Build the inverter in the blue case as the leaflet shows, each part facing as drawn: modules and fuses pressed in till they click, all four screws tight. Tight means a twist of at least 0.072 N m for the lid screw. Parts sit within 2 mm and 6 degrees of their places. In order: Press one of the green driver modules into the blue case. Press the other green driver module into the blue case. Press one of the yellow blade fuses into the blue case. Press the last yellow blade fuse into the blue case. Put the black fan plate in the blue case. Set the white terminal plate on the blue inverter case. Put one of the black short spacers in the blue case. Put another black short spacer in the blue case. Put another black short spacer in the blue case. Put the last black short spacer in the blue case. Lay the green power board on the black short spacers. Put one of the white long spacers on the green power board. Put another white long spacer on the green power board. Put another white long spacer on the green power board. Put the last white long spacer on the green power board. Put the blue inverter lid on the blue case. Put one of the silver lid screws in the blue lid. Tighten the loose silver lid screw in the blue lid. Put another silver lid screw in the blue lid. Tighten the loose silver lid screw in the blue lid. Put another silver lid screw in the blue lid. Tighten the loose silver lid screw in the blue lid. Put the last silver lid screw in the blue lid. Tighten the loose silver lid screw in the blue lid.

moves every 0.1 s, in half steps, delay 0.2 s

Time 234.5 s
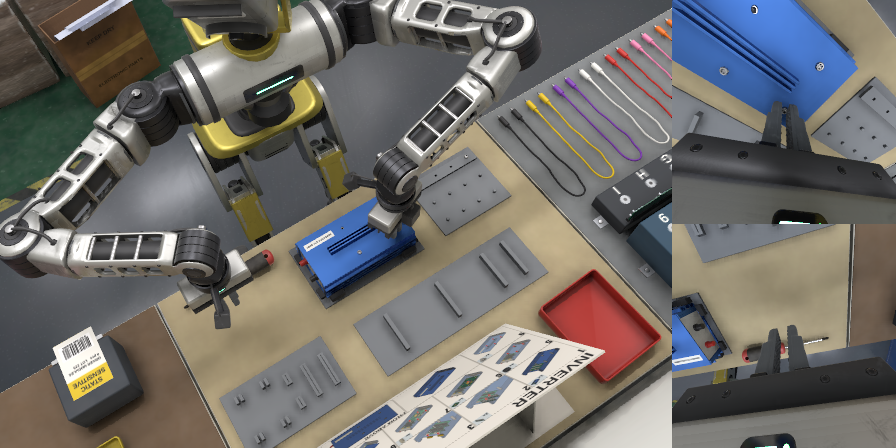C562 R441759346500600500415500447011e369712355 L516771387500600500566500576008e565694435

L501502501500610500500
L501502501500610500500
L501502501500610500500e501506501
L501502501499610499500
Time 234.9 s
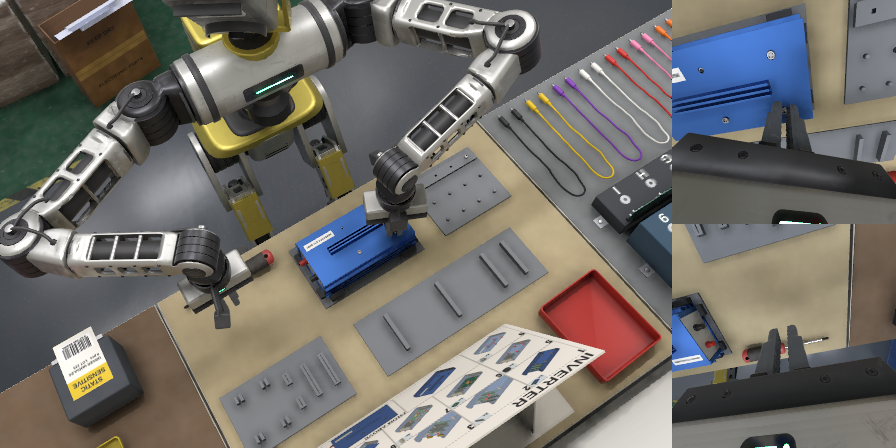C562 R441759346500600500415500447011e369712355 L516771387500600500600500502008e566697435

L501502501499610499500
L501502501500610500500
L501502501500610500500e500504500
L501502501500610500500
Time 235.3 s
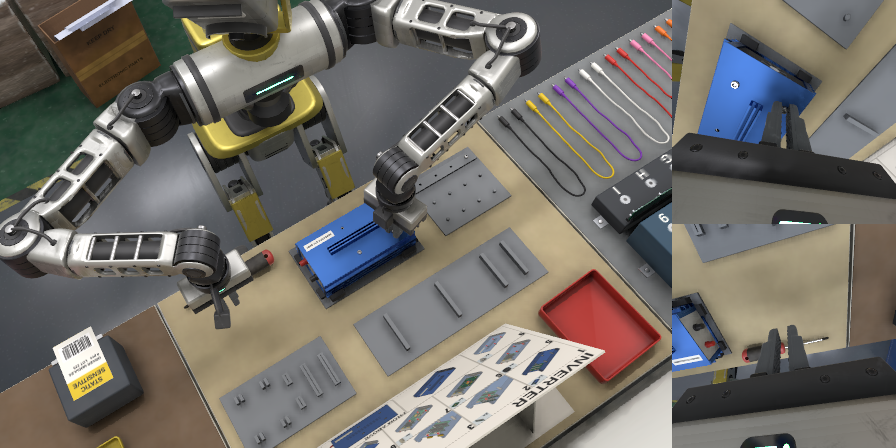C562 R440759346500600500415500447011e369712355 L516771386500600499568500427008e567698435

L501502501501610499500
L501502501500610497500
L501502501499610499500e500502500
L501502501500610500500
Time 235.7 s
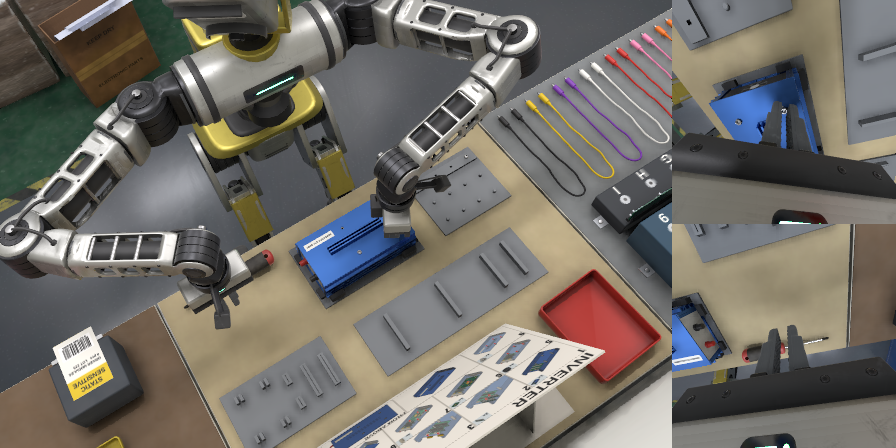C562 R441759346500600500415500447011e369712355 L516771386500600500492500400008e567700435

L501502501500610500500
L501502501500610500500
L501502501501610499500
L501502501501602499500e500502497
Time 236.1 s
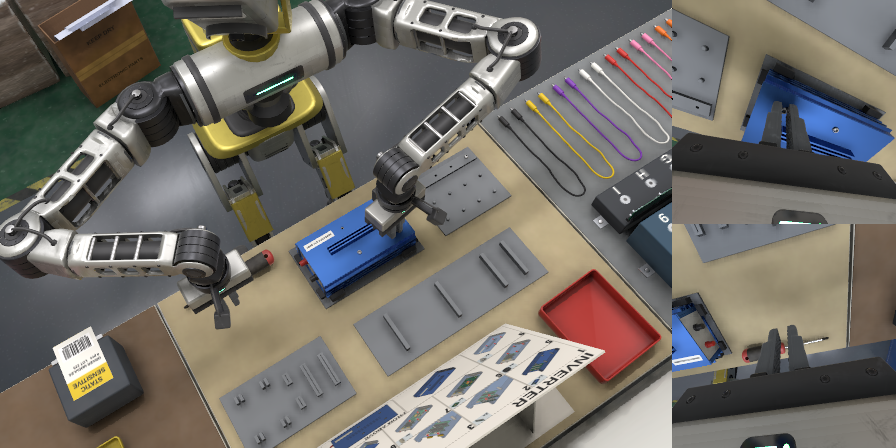C562 R441759346500600500415500447011e369712355 L516771386500600499421499439008e568701436

L501502501500564500500
hold
L501502501500504500500
hold
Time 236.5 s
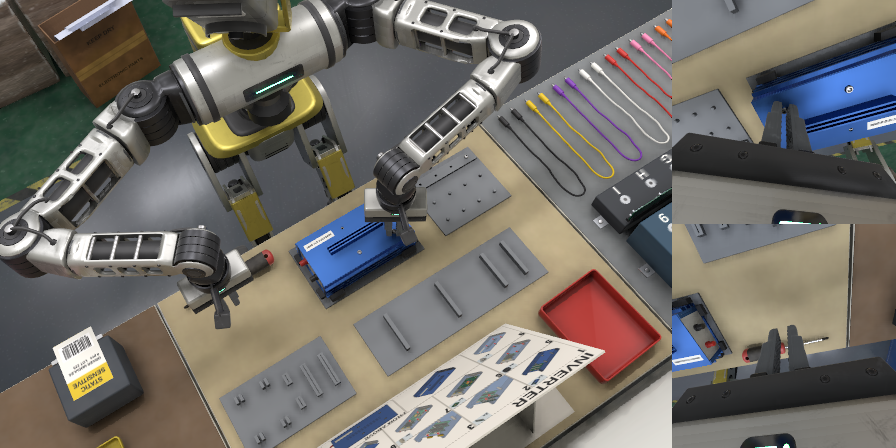C562 R441759346500600500415500447011e369712355 L516771386499600500400499504008e568702435

hold
L501502501501498499515
L501502501501498499506
hold
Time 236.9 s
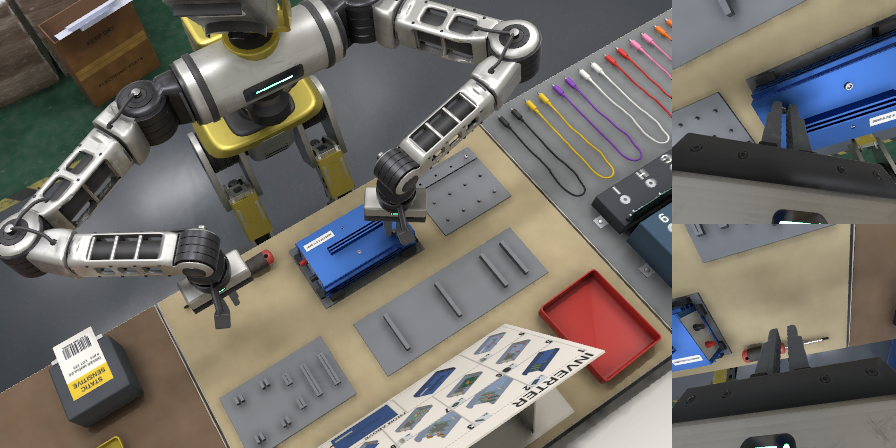C562 R441759346500600500415500447011e369712355 L516771386499600500400499506008e568702435

hold
L499500499500492500500
L499500499500454500500
L500500500500412500500
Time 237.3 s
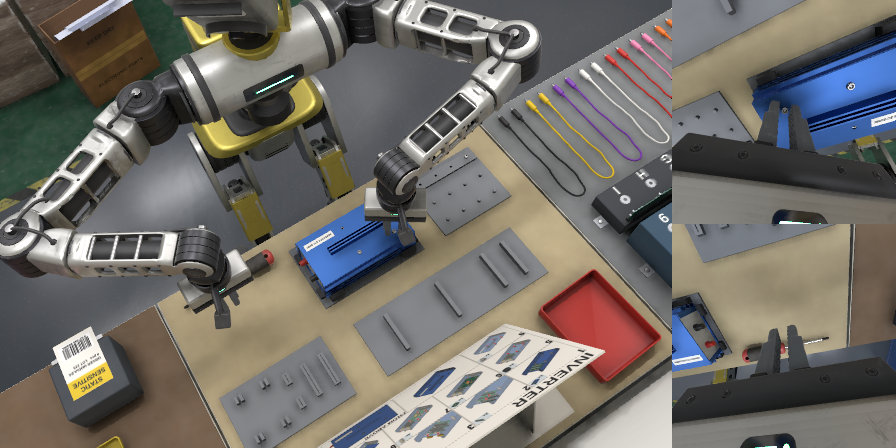C562 R441759346500600500415500447011e369712355 L516772387500600500400500505014e568702435

L500500500500394500500e499490501
L500500500500390500500
L500498500500390500500
L500498500500390500500
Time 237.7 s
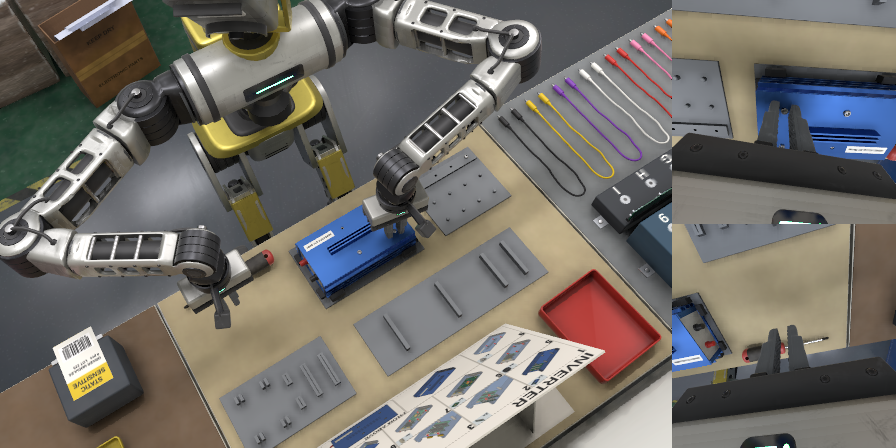C562 R441759346500600500415500447011e369712355 L516772387500600500412500452014e567702435

L500500500500390500500e499492499
L500500500500390500500
L500500500501390501500
L500500500501390501500e497492500
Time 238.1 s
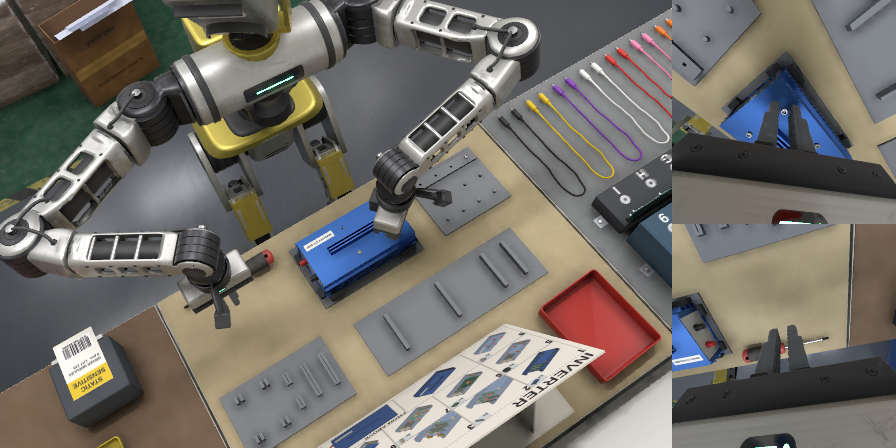C562 R441759346500600500415500447011e369712355 L516772387500600500476500403014e567700435

L500500500500390500500
L500500500500390500500
L500500500500390500500
L500500500500390500500e496488498
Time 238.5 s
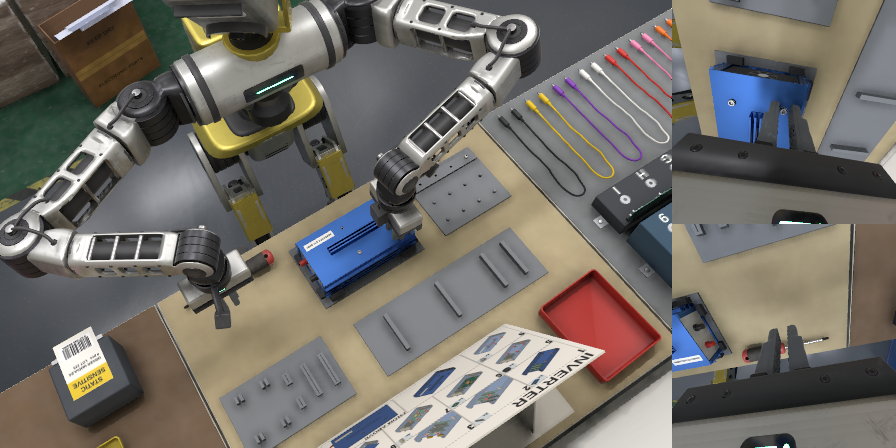C562 R441759346500600500415500447011e369712355 L516772387500600500556500417014e567699435

L500500500500390500500
L500500500500390500500
L500500500500390500500
L500500500500390500500e496488498
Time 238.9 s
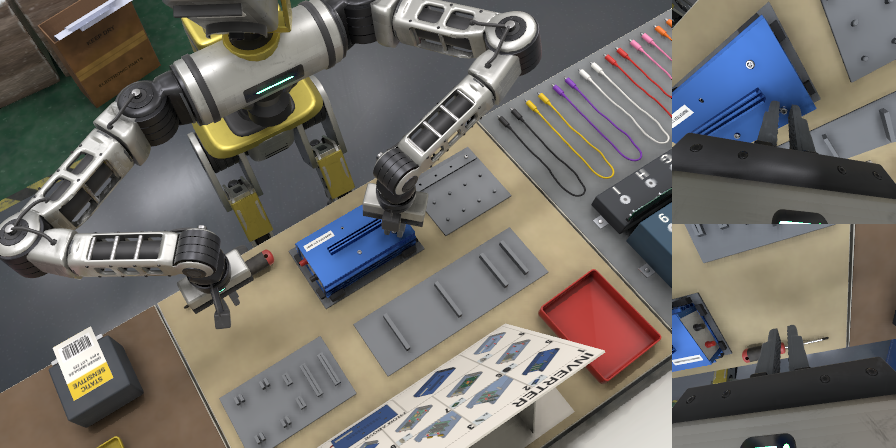C562 R441759346500600500415500447011e369712355 L516772387500600500599500486014e566697435

L500500500501390501500
L500500500501390501500
L500500500501390499500e494488497
L500500500501398499500
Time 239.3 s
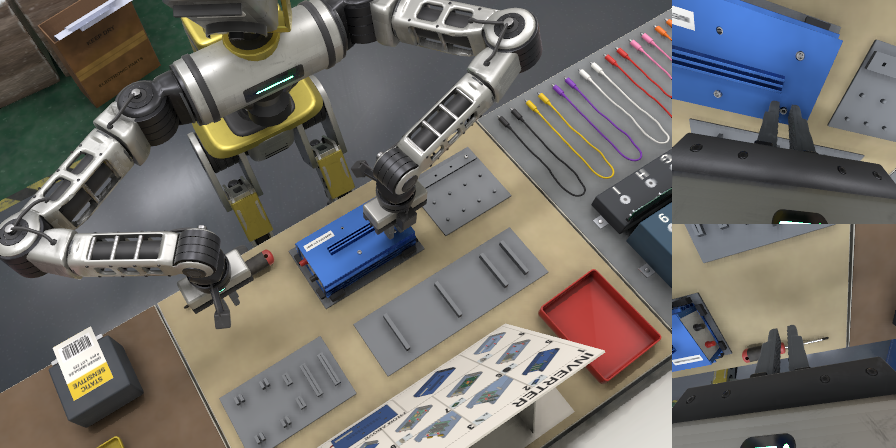C562 R441759346500600500415500447011e369712355 L516772387500600500577500564014e566695435

L500500500500436500500
L500500500500476500500
L500500500500496500500
L500500500500502500486
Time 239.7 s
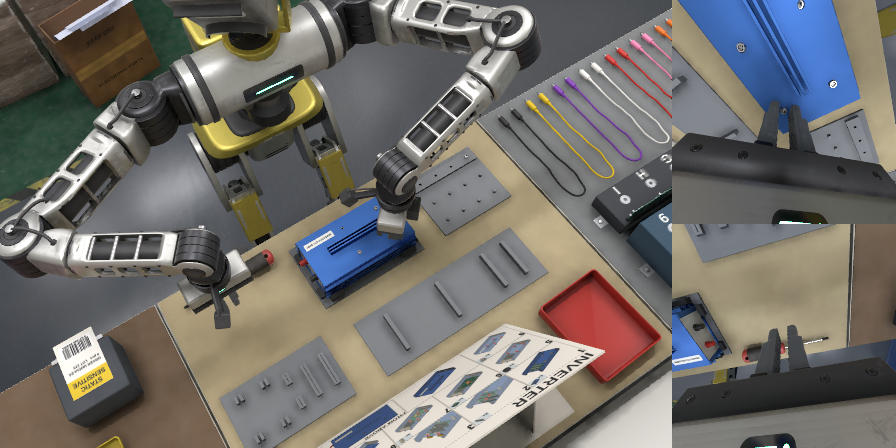C562 R441759346500600500415500447011e369712355 L516772387500600500518500598014e565693435

hold
hold
hold
L500500500500508500500
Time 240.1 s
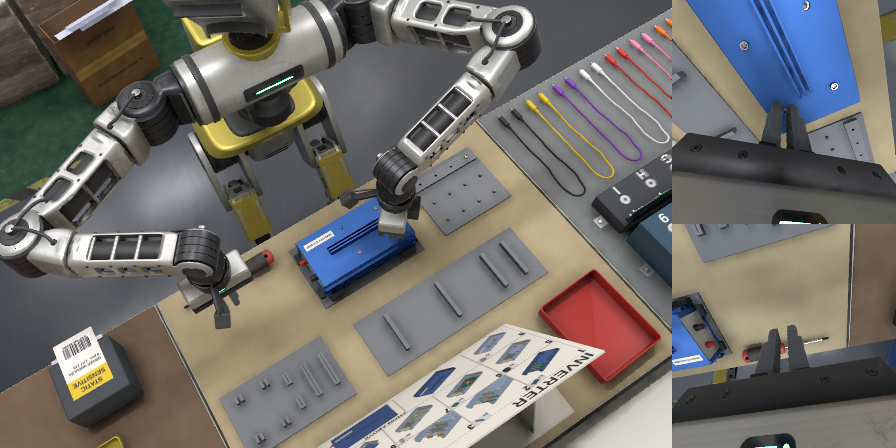C562 R441759346500600500415500447011e369712355 L516772386500600500517500599008e565693434

L500500500500546500500
L500500500500586500500
L501500501500606500500e501504501
L501500501500610500500
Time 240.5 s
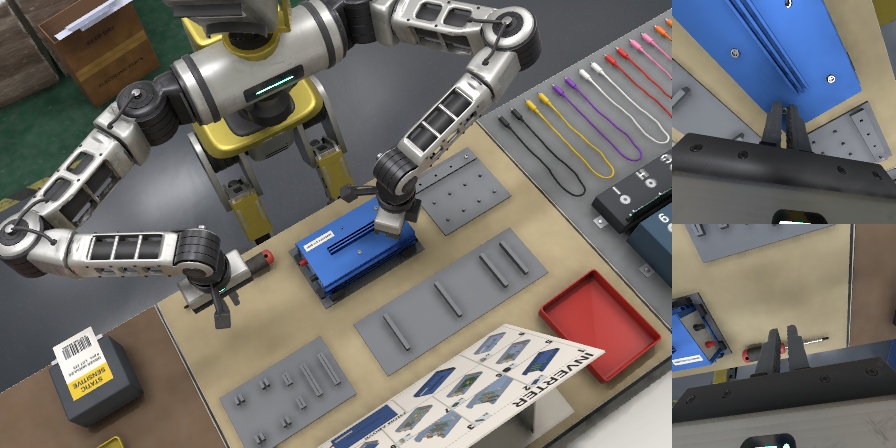C562 R441759346500600500415500447011e369712355 L516772386500600500540500592008e565694434

L501500501500610500500
L501500501500610500500
L501500501500610500500
L501500501500610500500e504506502
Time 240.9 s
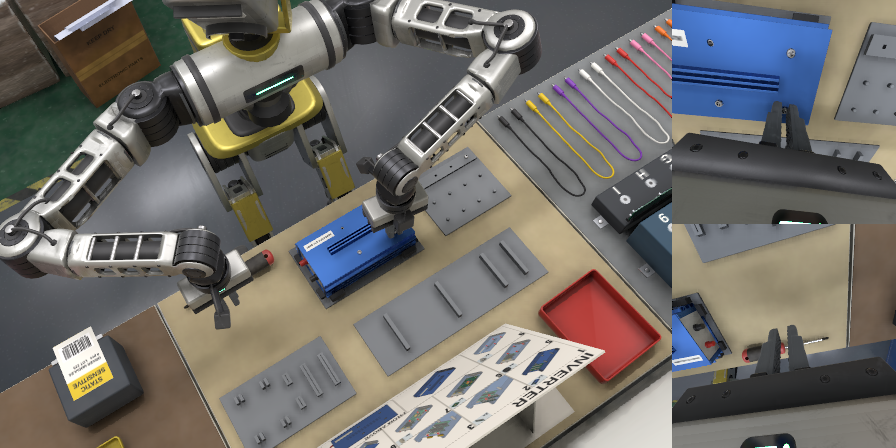C562 R441759346500600500415500447011e369712355 L516772386500600500595500532008e566696435

L501500501500610500500
L501500501500610500500
L501500501500610500500e503504503
L501500501499610501500
